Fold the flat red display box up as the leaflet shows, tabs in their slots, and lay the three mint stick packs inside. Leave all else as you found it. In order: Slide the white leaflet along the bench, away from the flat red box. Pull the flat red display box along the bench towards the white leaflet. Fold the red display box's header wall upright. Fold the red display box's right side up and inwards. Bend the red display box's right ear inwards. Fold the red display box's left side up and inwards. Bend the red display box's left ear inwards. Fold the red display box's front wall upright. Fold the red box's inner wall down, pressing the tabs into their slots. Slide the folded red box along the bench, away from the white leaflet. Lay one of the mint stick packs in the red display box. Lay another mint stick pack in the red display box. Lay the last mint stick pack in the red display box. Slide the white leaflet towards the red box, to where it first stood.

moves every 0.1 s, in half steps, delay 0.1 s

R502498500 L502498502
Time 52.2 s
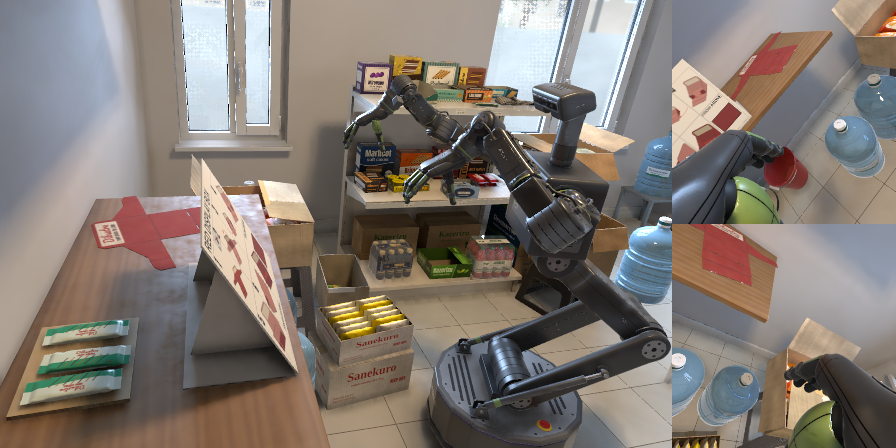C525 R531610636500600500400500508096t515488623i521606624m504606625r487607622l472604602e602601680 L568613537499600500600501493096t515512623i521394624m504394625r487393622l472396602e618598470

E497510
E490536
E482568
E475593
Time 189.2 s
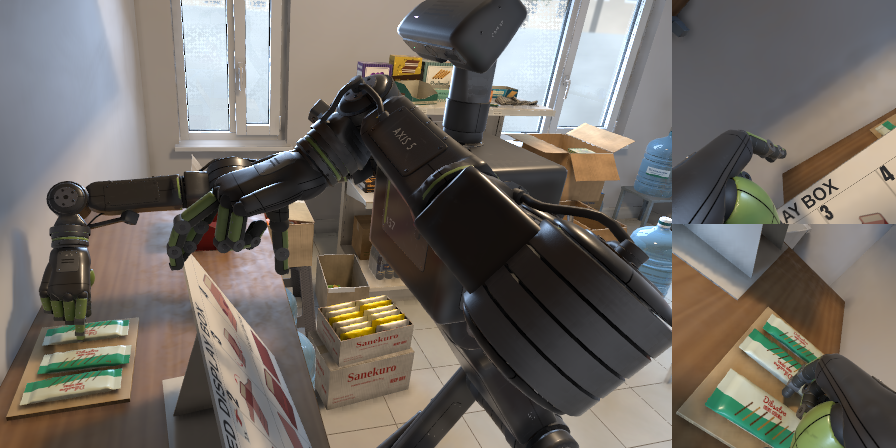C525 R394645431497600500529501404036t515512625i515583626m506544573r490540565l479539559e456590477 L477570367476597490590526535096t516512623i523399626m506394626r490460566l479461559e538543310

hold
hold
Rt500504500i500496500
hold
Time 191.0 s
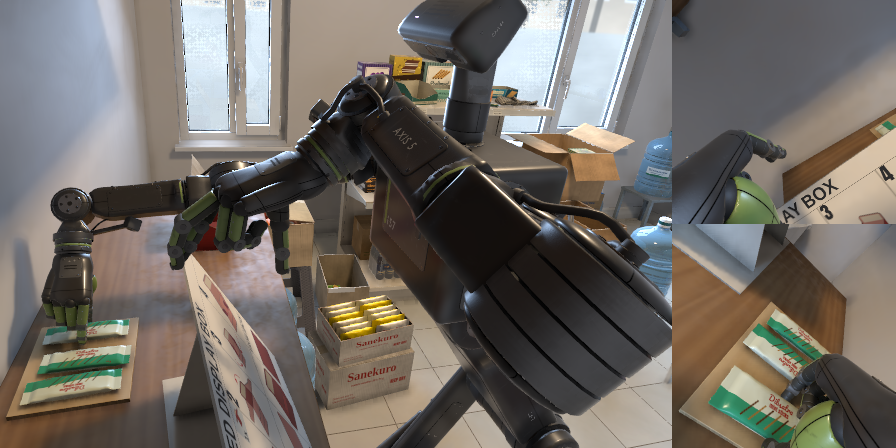C525 R395647431496600499528501404025t515520624i515576625m506544571r490540563l479539557e456591477 L477570367476597490590526535096t516512623i523399626m506394626r490460566l479461559e538543310

Rm500500497r500500497l500500498
Rm500500497r500500497l500500498
hold
Rm500500497r500501497l500501498
hold
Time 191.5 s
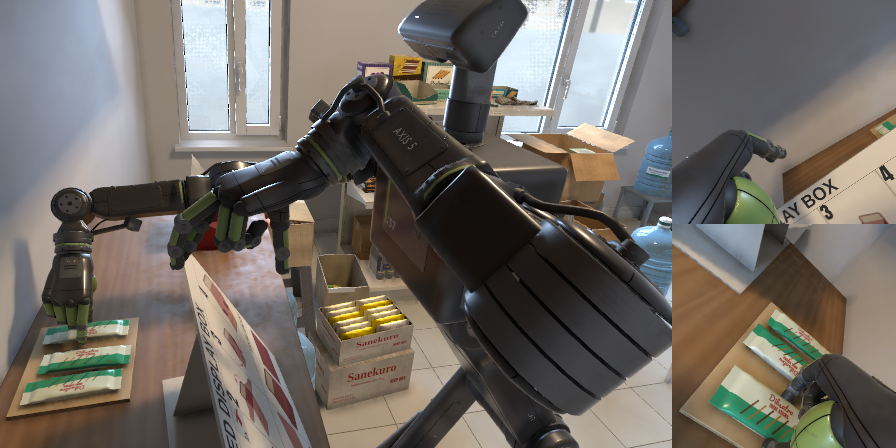C525 R395647431496600499528501404024t515520624i514576625m506544567r490540559l479540554e456591477 L477570367476597490590526535096t516512623i523399626m506394626r490460566l479461559e538543310

Rm500500497l500501498
Rm500501498r499501499
R504496501
R503480503501498498500
R503460503m500501499r500501499l500501499
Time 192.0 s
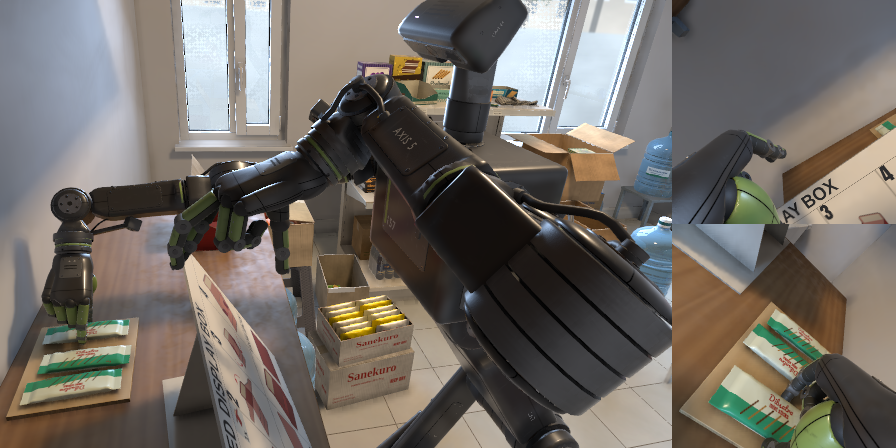C525 R395647431496600500528501404025t515520624i514576625m506545564r490541557l478541551e456592477 L477570367476597490590526535096t516512623i523399626m506394626r490460566l479461559e538543310

R508438507501500496500
R515432518500502494500
R524450535499508496500
R535478549501514498500e517540592
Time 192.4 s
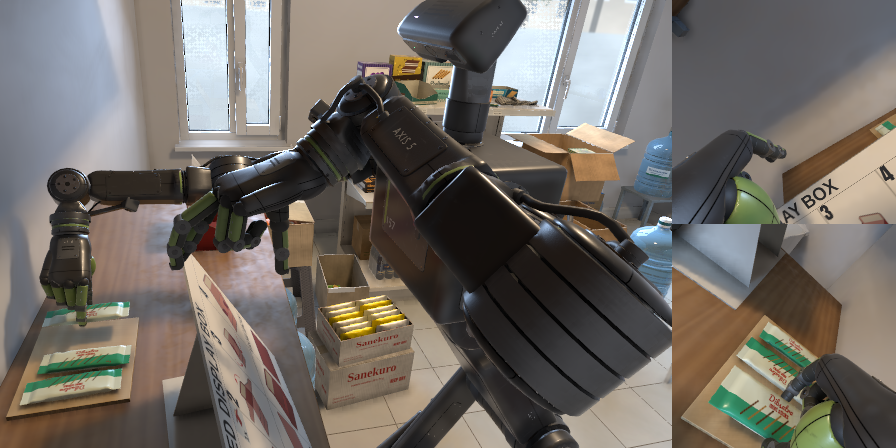C525 R396636433499600500528500404025t515520624i514576625m506546563r490542556l478542551e455589481 L477570367476597490590526535096t516512623i523399626m506394626r490460566l479461559e538543310

R540492557501518498500e525542598
R549494568498522499500e536540608
R560494580498526499500
R566494589498528499500
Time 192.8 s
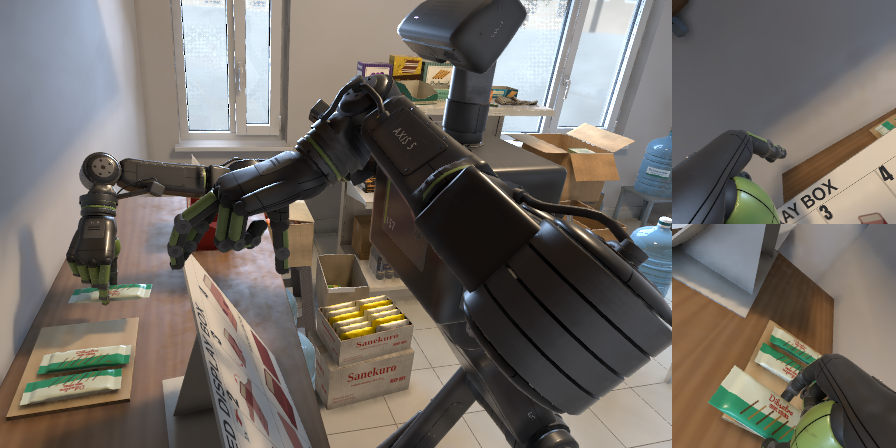C525 R404633445500600500515500401025t515520624i514576625m506546563r490542556l478542551e461598504 L477570367476597490590526535096t516512623i523399626m506394626r490460566l479461559e538543310

R567496591500528500500
R567494591501528498500
R566494589499528497500
R565496590500528500500
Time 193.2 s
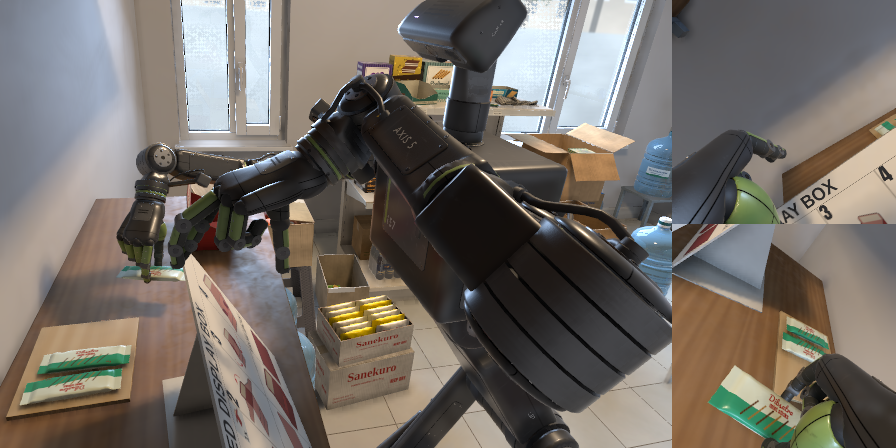C525 R418633465499600500494500400025t515520624i514576625m506546563r490542556l478542551e476602530 L477569367476597490590526535096t516512623i523399626m506394626r490460566l479461559e538543310

R565496590500528500500
R556494579501524498500
R546494565501520498500
R540494557501520498500
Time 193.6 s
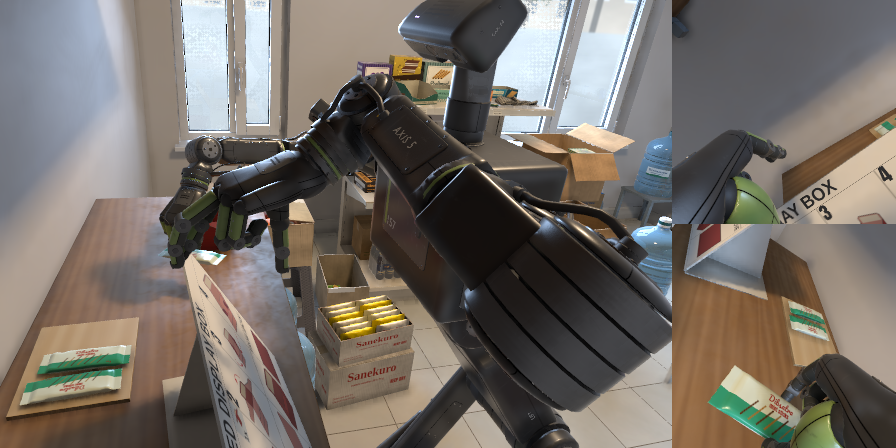C525 R431632484499600500474500403025t515520624i514576625m506546563r490542556l478542551e495591551 L477569367476597490590526535096t516512623i523399626m506394626r490460566l479461559e538543310

R535492553501520498500e541328534
R530488556500522500500e529316507
R524484562500526500500e533356494
R516482573500534500500e542406493
